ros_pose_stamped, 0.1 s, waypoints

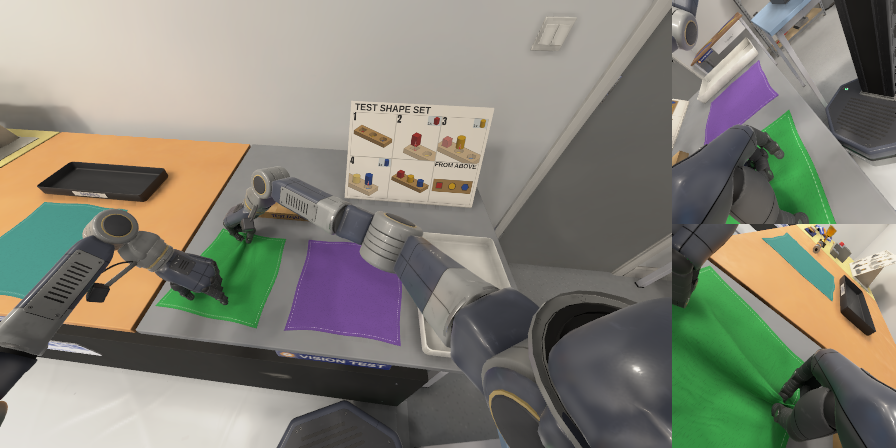R 625 94 14, -1 -1 -100, 42 91 -1, 0, tips 16 41 123, 17 54 124, 6 45 63, -10 43 56, -22 42 51. L 458 190 26, 0 1 -100, 42 91 1, 47, tips 15 -5 124, 15 -89 125, 6 -44 75, -10 -40 66, -21 -39 60. Base. Camera 110 -21 588, 64 -19 -74, -29 -96 0
right_pose: {position: {x: 0.6251, y: 0.0942, z: 0.0140}, orientation: {x: -0.215, y: -0.977, z: 0.006, w: 0.004}}
right_gripper: {position: 0.0000}
right_thumb: {thumb_x: 0.0161, thumb_y: 0.0407, thumb_z: 0.1228}
right_index: {index_x: 0.0167, index_y: 0.0538, index_z: 0.1239}
right_middle: {middle_x: 0.0063, middle_y: 0.0447, middle_z: 0.0625}
right_ring: {ring_x: -0.0100, ring_y: 0.0427, ring_z: 0.0561}
right_little: {little_x: -0.0222, little_y: 0.0415, little_z: 0.0508}
left_pose: {position: {x: 0.4579, y: 0.1898, z: 0.0263}, orientation: {x: -0.213, y: -0.977, z: -0.004, w: 0.001}}
left_gripper: {position: 0.0469}
left_thumb: {thumb_x: 0.0149, thumb_y: -0.0045, thumb_z: 0.1241}
left_index: {index_x: 0.0150, index_y: -0.0891, index_z: 0.1251}
left_middle: {middle_x: 0.0061, middle_y: -0.0438, middle_z: 0.0746}
left_ring: {ring_x: -0.0096, ring_y: -0.0404, ring_z: 0.0663}
left_little: {little_x: -0.0211, little_y: -0.0388, little_z: 0.0597}
base: {forward: 0.0000, left: 0.0000, turn_left: 0.000}

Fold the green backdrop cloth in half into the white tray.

right_pose: {position: {x: 0.6255, y: 0.0942, z: 0.0130}, orientation: {x: -0.216, y: -0.976, z: 0.004, w: 0.002}}
right_thumb: {thumb_x: 0.0172, thumb_y: 0.0551, thumb_z: 0.1165}
right_index: {index_x: 0.0195, index_y: 0.0378, index_z: 0.1168}
right_middle: {middle_x: 0.0063, middle_y: 0.0448, middle_z: 0.0626}
right_ring: {ring_x: -0.0102, ring_y: 0.0415, ring_z: 0.0576}
right_little: {little_x: -0.0219, little_y: 0.0415, little_z: 0.0508}
left_pose: {position: {x: 0.4578, y: 0.1898, z: 0.0149}, orientation: {x: -0.213, y: -0.977, z: -0.005, w: 0.001}}
left_gripper: {position: 0.0468}
left_thumb: {thumb_x: 0.0149, thumb_y: -0.0047, thumb_z: 0.1242}
left_index: {index_x: 0.0151, index_y: -0.0893, index_z: 0.1251}
left_middle: {middle_x: 0.0061, middle_y: -0.0437, middle_z: 0.0746}
left_ring: {ring_x: -0.0097, ring_y: -0.0404, ring_z: 0.0664}
left_little: {little_x: -0.0208, little_y: -0.0388, little_z: 0.0597}
base: {forward: -0.0002, left: -0.0002, turn_left: 0.000}
